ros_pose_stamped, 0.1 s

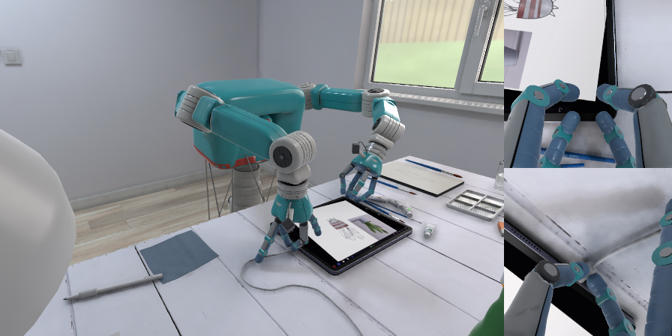R 648 -305 18, 0 5 -100, -100 2 0, 2, tips 0 -8 122, 86 0 117, 0 8 121, -78 0 121. L 575 -22 31, 0 -61 -79, -72 -55 43, 27, tips 0 20 123, 20 0 123, 0 -20 123, -20 0 123. Camera 1047 -682 403, -77 53 -36, 56 83 0
right_pose: {position: {x: 0.6476, y: -0.3054, z: 0.0175}, orientation: {x: -0.701, y: 0.713, z: 0.017, w: 0.019}}
right_gripper: {position: 0.0017}
right_thumb: {thumb_x: 0.0000, thumb_y: -0.0076, thumb_z: 0.1217}
right_index: {index_x: 0.0858, index_y: 0.0000, index_z: 0.1170}
right_middle: {middle_x: 0.0000, middle_y: 0.0076, middle_z: 0.1209}
right_ring: {ring_x: -0.0778, ring_y: 0.0000, ring_z: 0.1211}
left_pose: {position: {x: 0.5751, y: -0.0219, z: 0.0315}, orientation: {x: 0.872, y: -0.367, z: 0.127, w: 0.299}}
left_gripper: {position: 0.0269}
left_thumb: {thumb_x: 0.0000, thumb_y: 0.0201, thumb_z: 0.1233}
left_index: {index_x: 0.0199, index_y: 0.0000, index_z: 0.1229}
left_middle: {middle_x: 0.0000, middle_y: -0.0203, middle_z: 0.1234}
left_ring: {ring_x: -0.0203, ring_y: 0.0000, ring_z: 0.1232}

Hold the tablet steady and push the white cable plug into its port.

right_pose: {position: {x: 0.6482, y: -0.3076, z: 0.0158}, orientation: {x: -0.701, y: 0.713, z: 0.017, w: 0.019}}
right_gripper: {position: 0.0000}
right_thumb: {thumb_x: 0.0000, thumb_y: -0.0043, thumb_z: 0.1199}
right_index: {index_x: 0.0865, index_y: 0.0000, index_z: 0.1164}
right_middle: {middle_x: 0.0000, middle_y: 0.0030, middle_z: 0.1182}
right_ring: {ring_x: -0.0780, ring_y: 0.0000, ring_z: 0.1210}
left_pose: {position: {x: 0.5747, y: -0.0217, z: 0.0266}, orientation: {x: 0.872, y: -0.368, z: 0.125, w: 0.298}}
left_gripper: {position: 0.0329}
left_thumb: {thumb_x: 0.0000, thumb_y: 0.0199, thumb_z: 0.1232}
left_index: {index_x: 0.0203, index_y: 0.0000, index_z: 0.1230}
left_middle: {middle_x: 0.0000, middle_y: -0.0264, middle_z: 0.1258}
left_ring: {ring_x: -0.0288, ring_y: 0.0000, ring_z: 0.1256}
